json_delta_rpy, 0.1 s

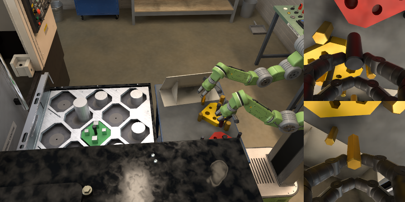R 637 -193 159, 21 -23 -95, 73 68 0, 13, tips 18 -15 146, 18 15 146, -18 6 143, -18 -5 143. L 561 14 158, 9 -29 -95, 95 30 0, 20, tips 19 17 146, 18 -18 147, -18 -5 143, -18 6 142. Base. Camera 1060 920 1302, -6 -68 -73, -100 6 2

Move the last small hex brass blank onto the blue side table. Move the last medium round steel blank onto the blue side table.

{"right": {"position": {"x": 6.2, "y": -2.3, "z": -15.2}, "rotation": {"roll": 0.0, "pitch": 0.1, "yaw": -2.9}, "grip": 0.00}, "left": {"position": {"x": 3.0, "y": -5.1, "z": -14.7}, "rotation": {"roll": 0.1, "pitch": 0.0, "yaw": 2.8}, "grip": 0.04}}
